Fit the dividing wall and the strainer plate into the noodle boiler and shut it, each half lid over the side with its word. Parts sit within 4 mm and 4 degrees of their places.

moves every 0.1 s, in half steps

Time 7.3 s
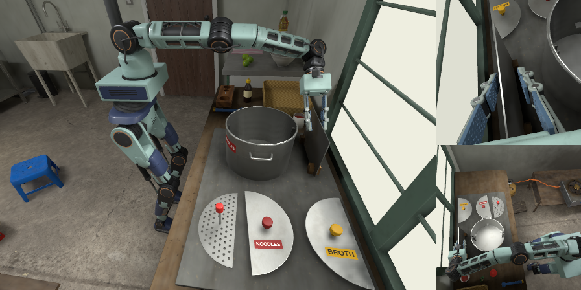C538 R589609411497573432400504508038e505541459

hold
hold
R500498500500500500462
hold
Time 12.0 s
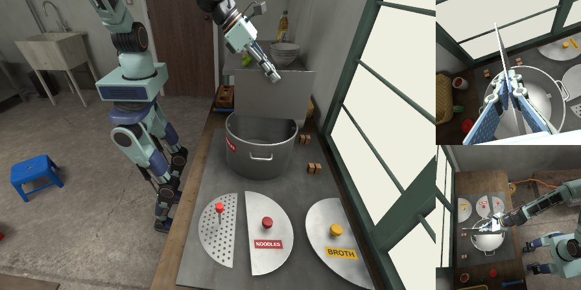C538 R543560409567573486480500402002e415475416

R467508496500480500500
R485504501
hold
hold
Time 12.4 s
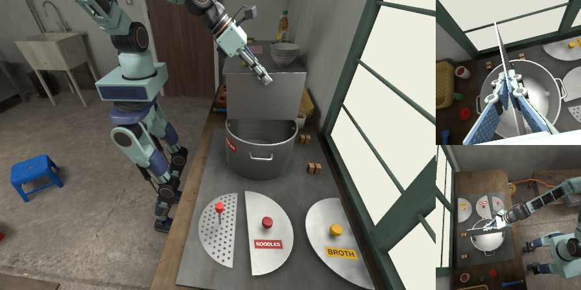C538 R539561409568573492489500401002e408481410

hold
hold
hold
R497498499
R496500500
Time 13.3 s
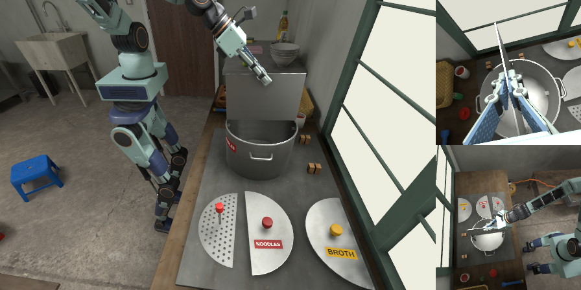C538 R538561409568573492488500401002e408481410

R508520494502502504500
R507524496502502504500
R500524500
R497522504
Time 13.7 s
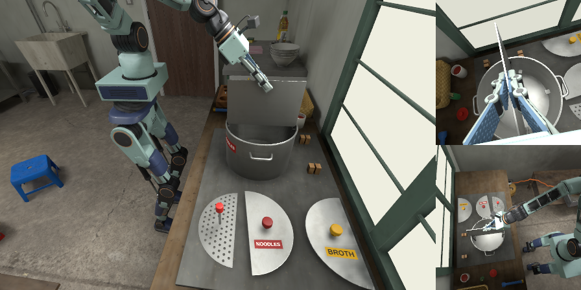C538 R540567408566574492487501401002e412481409

R498524501
R499536498
R500550500
R498562501e529508492
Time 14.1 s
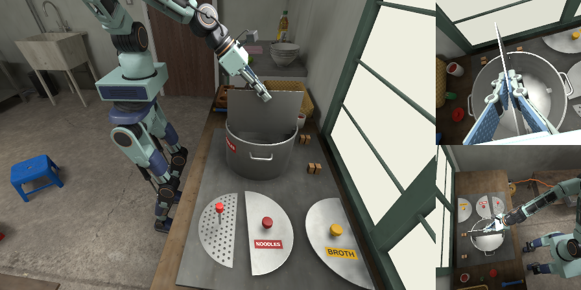C538 R540576408566574492487501401002e416481410

R497570504e527528478
R499574503e520550459
R498576501e512568449
R498576501e509578446
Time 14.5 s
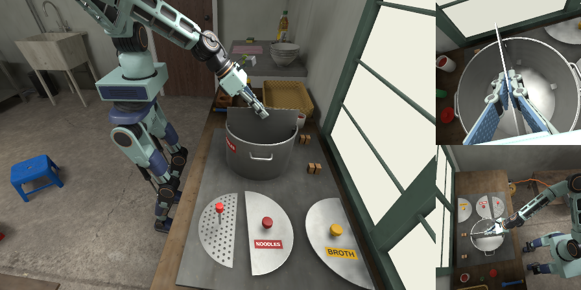C538 R540593408566574491486500401002e420491401

R498570501e506576454
R499556503e506560468
R498540501e504542480
R498524501e501524488
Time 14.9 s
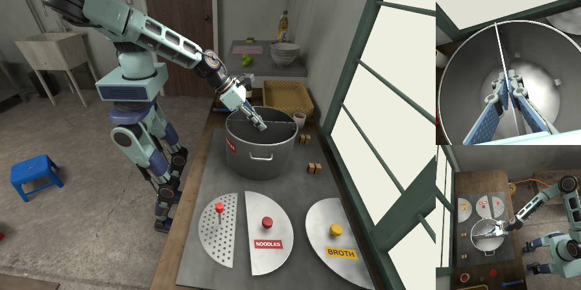C538 R540604408566574491486500401002e421505393

R498516501e501518493
Re500510496
R500502500
hold
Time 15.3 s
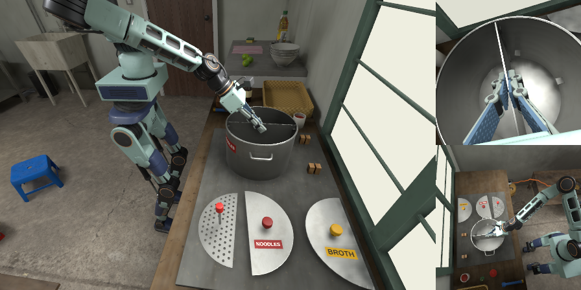C538 R540606408566574491486500401002e421508392

hold
hold
R500502500500498500520
hold
R498500501500500500500
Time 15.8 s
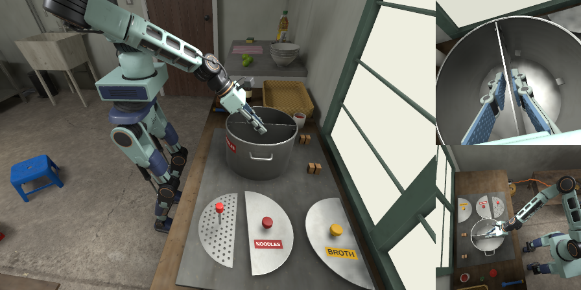C538 R540606408566574492487500401020e422508392

hold
hold
hold
R499498498
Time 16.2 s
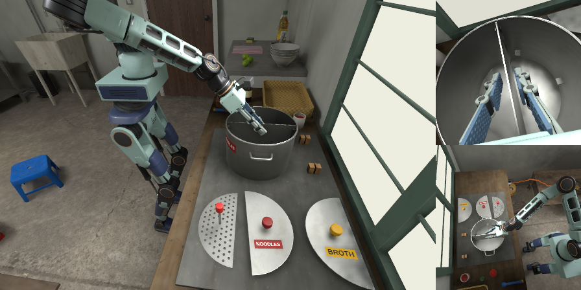C538 R540606409566574491487500401026e422508392

R497486499
R496470500
R492448502
R490432503e487424540
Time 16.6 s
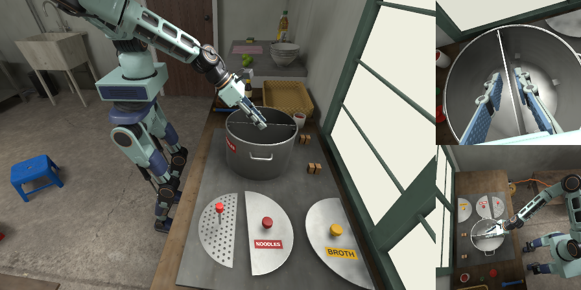C538 R538598408566574491487500401026e420501396

R490428503e487418549
R492434502e489422555
R494448501e493438548
R496464502
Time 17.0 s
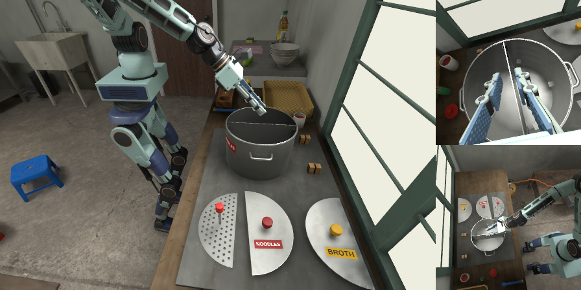C538 R537585409566574491487500401026e418485406

R498482501
hold
hold
hold
B499498500
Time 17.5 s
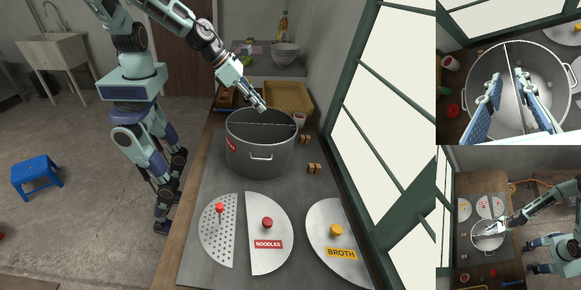C538 R536584409566574492487500401026e418482409

B499493500
B499486500
B499479500
B499474500
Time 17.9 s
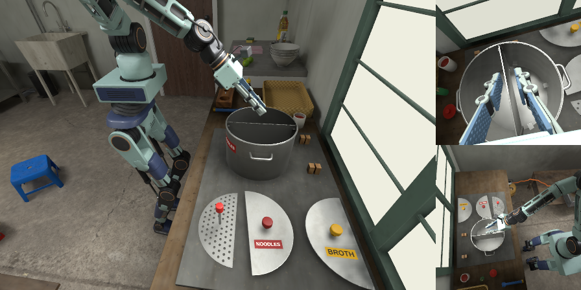C538 R536584404566574491487500401026e417482403

B499470499
B498468499
B498467500
R499500498 B498468500
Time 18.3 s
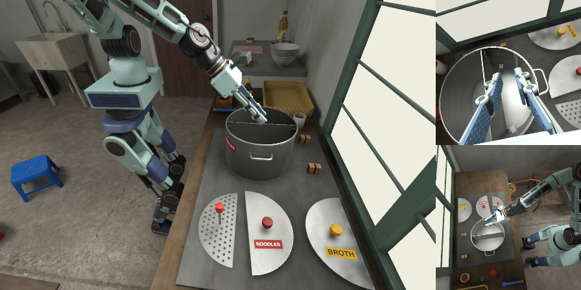C538 R534584390566574491487500401026e415482390

B499470500
B499474500
B499481500
B499488499
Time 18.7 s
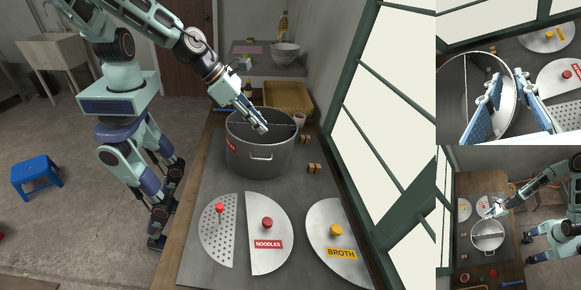C538 R532584378566574492487500401026e413482379

hold
hold
hold
hold
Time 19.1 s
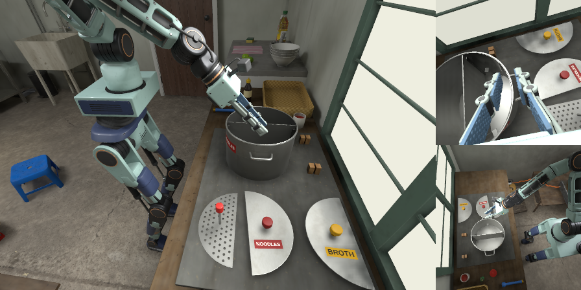C538 R532584377566574491487500401026e413482378

hold
hold
hold
R496500502500508500500
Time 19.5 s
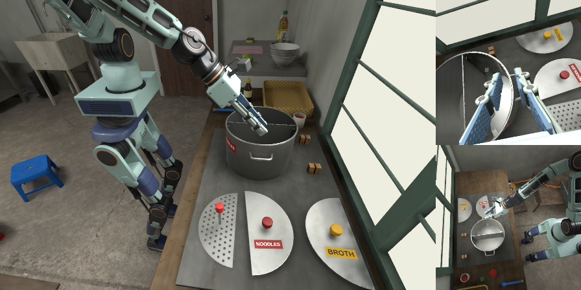C538 R532584377566574491486500401026e413482378

R494500501500516500500
R490500503499526498500
R489498501499534498500
R489496501498538496500
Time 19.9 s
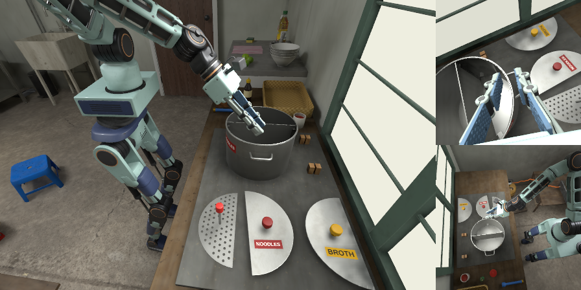C538 R530583377564574477466500406026e412485375

R487498502498540496500
R487498500499540498500
R487498500499540498500e542500503
R485502496499540498500e546502502
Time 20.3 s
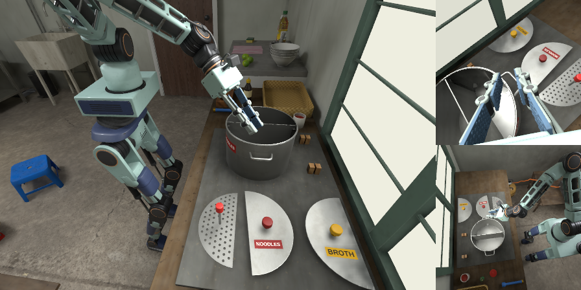C538 R527583378555572458440500420026e419486374

R482508491499538498503e547504503
R478512484497538499500e547506505
R473518478497540499505e547510503
R471524470497540499500e544516498
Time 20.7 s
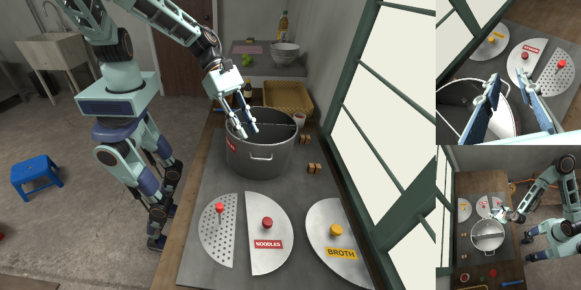C538 R521586374542571443419500441032e429487375

R468530463497540499504e541522493
R464536455497540499500
R461542450497538499505
R458550443497540499500
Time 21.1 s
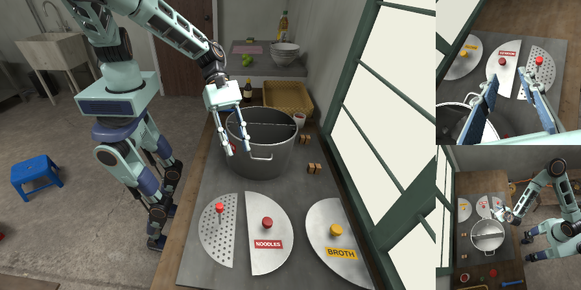C538 R513595363524570432406500467041e436493373

R457552437497540499506e522546478
R457552437497538499500e514550475
R456552439497536499500e511546477
R466540454498528501500e508534485
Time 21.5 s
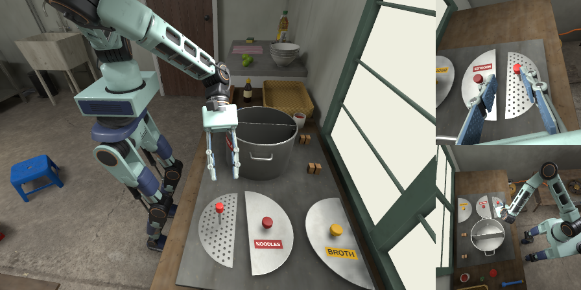C538 R504606350504568427400500494046e440503368

R477528467500518500500e504524489
R487512484500510500500
hold
R501500502
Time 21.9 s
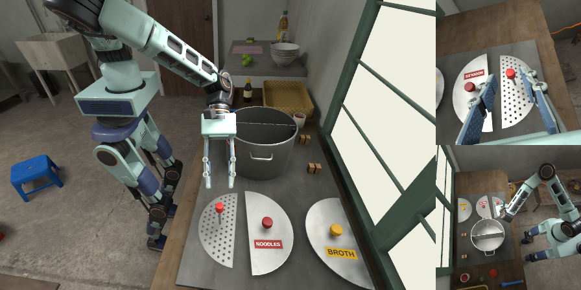C538 R502609347499568427400500501046e441506367

hold
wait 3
R503500501
hold
hold
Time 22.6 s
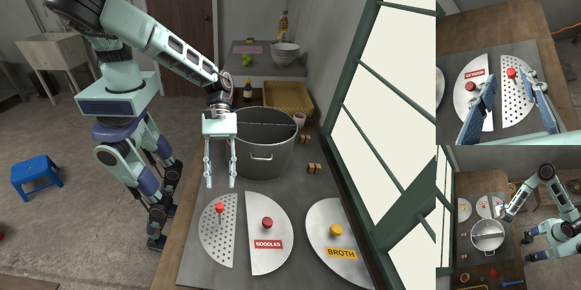C538 R503609348499568427400500501046e441506367

hold
R499516489500500500497
R497534477500500500493
R497548468e499534485
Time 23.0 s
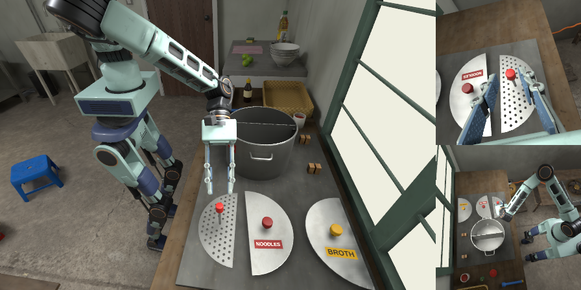C538 R502613344499568427400500501039e442508366

R498552465500498500496e498540483
R498546470e501532488
R499534476e500526491
R500518487
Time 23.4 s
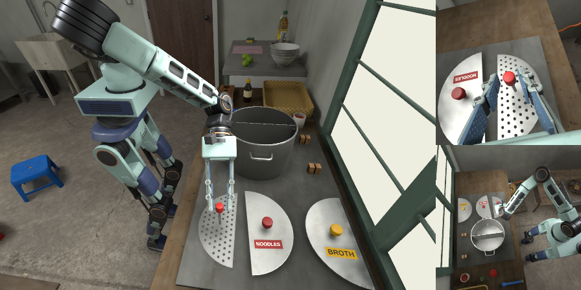C538 R502622338500568427400500500036e442515363

hold
R498500501
R498500501500500500464
R500500500
